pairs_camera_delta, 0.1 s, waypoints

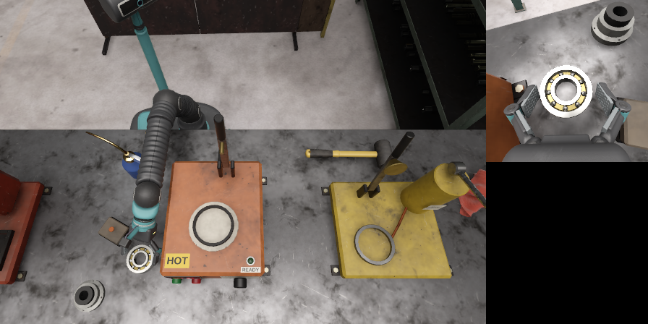R -335 312 927, -22 92 32, -96 -27 12, 95. Camera 994, 0 -42 -91

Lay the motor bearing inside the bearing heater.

position x=-2 y=+8 z=+1 rotation rx=-0.1 ry=+0.0 rz=+0.0 grip=-1
